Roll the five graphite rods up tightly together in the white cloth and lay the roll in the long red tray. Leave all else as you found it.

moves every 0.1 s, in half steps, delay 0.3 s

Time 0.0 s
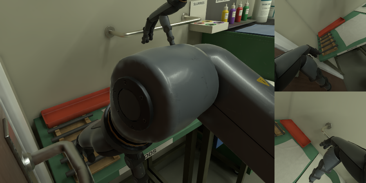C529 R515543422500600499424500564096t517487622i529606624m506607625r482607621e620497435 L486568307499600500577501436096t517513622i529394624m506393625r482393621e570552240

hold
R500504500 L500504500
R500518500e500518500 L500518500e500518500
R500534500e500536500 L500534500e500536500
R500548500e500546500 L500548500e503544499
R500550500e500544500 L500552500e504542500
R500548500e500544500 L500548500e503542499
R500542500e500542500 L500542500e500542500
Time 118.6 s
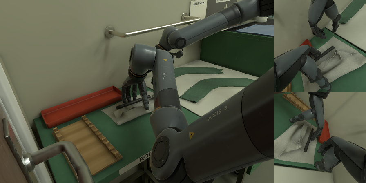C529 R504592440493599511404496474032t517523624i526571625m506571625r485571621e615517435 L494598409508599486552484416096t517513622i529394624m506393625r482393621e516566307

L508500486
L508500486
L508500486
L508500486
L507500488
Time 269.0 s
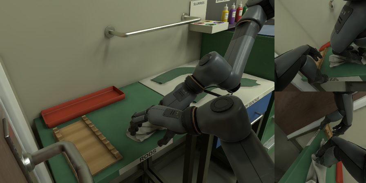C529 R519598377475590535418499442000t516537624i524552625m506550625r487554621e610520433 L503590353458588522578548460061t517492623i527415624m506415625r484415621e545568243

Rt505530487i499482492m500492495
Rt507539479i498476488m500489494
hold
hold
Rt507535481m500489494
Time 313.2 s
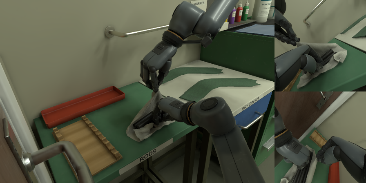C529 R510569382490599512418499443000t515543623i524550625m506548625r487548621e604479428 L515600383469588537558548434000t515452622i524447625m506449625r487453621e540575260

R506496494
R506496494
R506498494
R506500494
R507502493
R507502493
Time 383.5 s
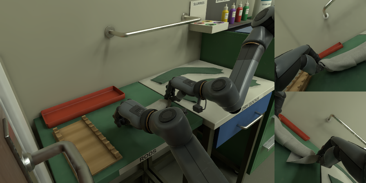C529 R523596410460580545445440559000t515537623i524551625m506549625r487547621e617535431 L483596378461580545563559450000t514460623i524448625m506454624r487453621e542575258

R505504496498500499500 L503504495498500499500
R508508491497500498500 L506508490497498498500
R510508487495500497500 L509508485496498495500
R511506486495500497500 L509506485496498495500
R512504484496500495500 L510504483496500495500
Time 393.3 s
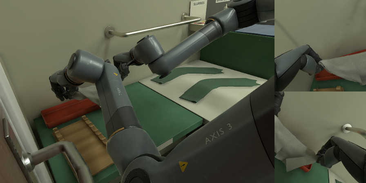C529 R474577425477593530443462573000t515537623i524551625m506549625r487547621e586523419 L431577396478593530579535450000t514460623i524448625m506453624r487453621e504560292

R468500522502502504500 L464500525505500503500
R470500522503502502500 L469500523503502502500
R475500522503502502500 L473500521503502502500
R483500516 L482500515
R493500507 L491498506
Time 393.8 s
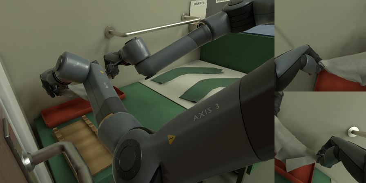C529 R464577432476591534445459572000t515537623i524551625m506549625r487547621e578525411 L421577403476591534577539450000t514460623i524448625m506453624r487453621e501556301

hold
hold
hold
hold
hold
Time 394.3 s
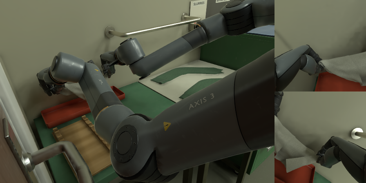C529 R462577434475591534446458572000t515537623i524551625m506549625r487547621e576525408 L418577405475591535577540450000t514460623i524448625m506453624r487453621e501554304

L502498497
hold
hold
hold
L500498500
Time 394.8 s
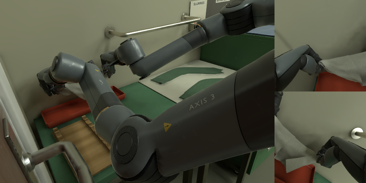C529 R462577434475591534446458572000t515537623i524551625m506549625r487547621e577525408 L418577405475591535577540450000t514460623i524448625m506453624r487453621e501555303

hold
R501498498
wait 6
R501508503503500502500 L499508502502502504500
R499518502505500503500e498506492 L499518502504502505500
R499524502505500503500e497510489 L499524502505500503500
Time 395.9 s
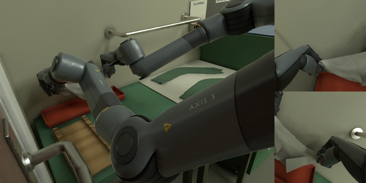C529 R462577434475591534446458572000t515537623i524551625m506549625r487547621e576525408 L418577405475591535577540450000t514460623i524448625m506453624r487453621e501555303

R499522502e499508490 L500524500
R503522499502500504500 L503524499503500502500
R504520498502500504500 L502522497503500502500
R504520498503500502500 L502518497503500502500
R503518495 L503516495
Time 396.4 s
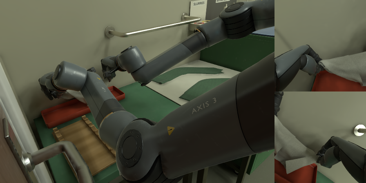C529 R461583434473589538447454571000t515537623i524551625m506549625r487547621e576528406 L418583405473589538575544451000t514460623i524448625m506453624r487453621e503557304

R505514491 L505514491
R509512489 L507512488
R511510486498500499500 L511508486498500499500
R513508482497500498500 L513506482497500498500
R514506481497500498500 L514506481497500498500
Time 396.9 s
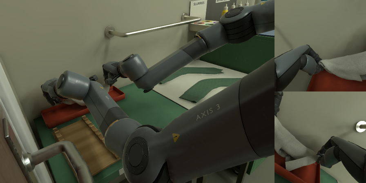C529 R462587433472588539447452570000t515537623i524551625m506549625r487547621e576530404 L419587404472588539575545452000t514460623i524448625m506453624r487453621e505559303

R515504483497500498500 L513504482497500498500
R515502483495500497500 L513504480495500497500
R513500482495500497500 L511500481495500497500
R507500488498500496500 L507500488
hold
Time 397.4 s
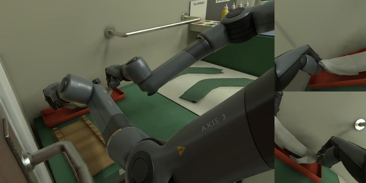C529 R465589429473589536447455572000t515537623i524551625m506549625r487547621e578531407 L422590400474589536576542450000t514460623i524448625m506453624r487453621e506561298

hold
R502498501
hold
hold
L501498498
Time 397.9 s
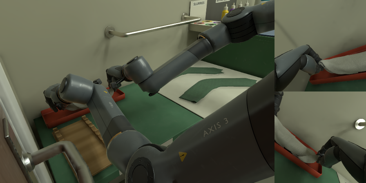C529 R467590426475591535445458572000t515537623i524551625m506549625r487547621e579531408 L423590398475590535576541450000t514460623i524448625m506453624r487453621e506562296

hold
hold
hold
hold
hold
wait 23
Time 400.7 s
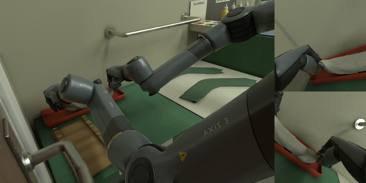C529 R467590426475591535445457572000t515537623i524551625m506549625r487547621e579531408 L423590397475590535576541450000t514460623i524448625m506453624r487453621e506562296

hold
hold
hold
hold
hold
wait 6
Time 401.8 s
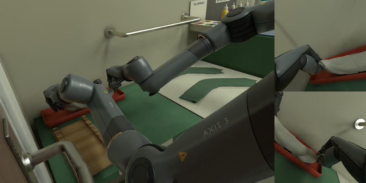C529 R467590426475591535445457572000t515537623i524551625m506549625r487547621e579531408 L423590397475590535576541450000t514459623i524448625m506453624r487453621e506562296

hold
hold
hold
hold
hold
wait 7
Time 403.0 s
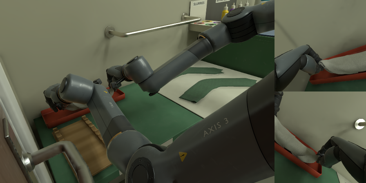C529 R467590426475591535445457572000t515537623i524551625m506549625r487547621e579531408 L423590397475590535576541450000t514459623i524448625m506453624r487453621e506562296

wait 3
R508500491498500499500 L508498491498500499500
R513500482 L513498482
R512500484497500498500 L513500482498500496500
R506500490495500497500 L507502488494500494500e491492488
R501504498491500495500 L501502498491500495500e486486501
R497506505490500494500 L494504506491500495500
R495506511489500491500 L494506510491500492500
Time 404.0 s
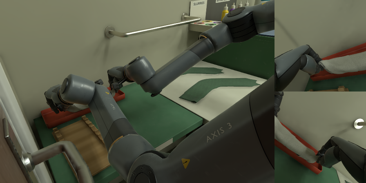C529 R469590424476591533445460573000t515537623i524551625m506549625r487547621e580531409 L426590395477592533577538449000t514459623i524448625m506453624r487453621e506562292

R494506513489500491500 L493506512489500491500
R494508510486500492500 L494506510486500492500
R493508507486500492500e486490489 L495506509485500491500
R493506507485500491500 L495506509484500488500
R496504507486500489500 L496506507486502489500
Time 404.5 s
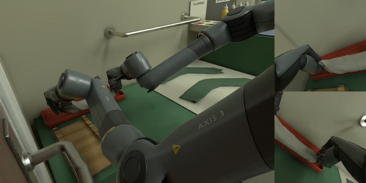C529 R468592425482595525443470576000t515537623i524551625m506549625r487547621e579531408 L425592396482595526579529447000t514459623i524448625m506453624r487453621e503559296

R498504503491500492500 L498502503490502494500
hold
L500498500
hold
hold
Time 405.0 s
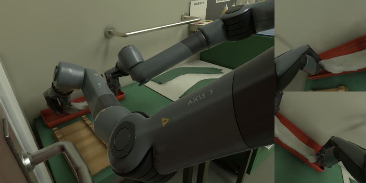C529 R467594427491599513441484579000t515537623i524551625m506549625r487547621e575529404 L423594398491599513581515443000t514459623i524448625m506453624r487453621e500553304

hold
hold
hold
hold
hold
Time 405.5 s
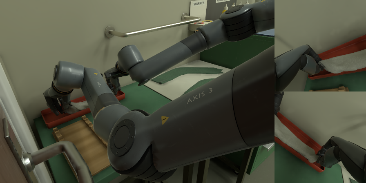C529 R467594427491599513441484579000t515537623i524551625m506549625r487547621e575529404 L423594398491599513581515443000t514459623i524448625m506453624r487453621e500553304

hold
hold
hold
hold
hold
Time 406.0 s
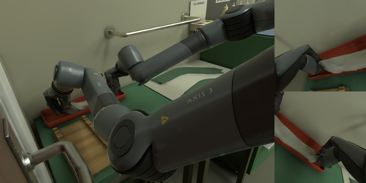C529 R467594427491599513441484579000t515537623i524551625m506549625r487547621e575529404 L423594398491599513581515443000t514459623i524448625m506453624r487453621e500553304

hold
hold
hold
hold
hold
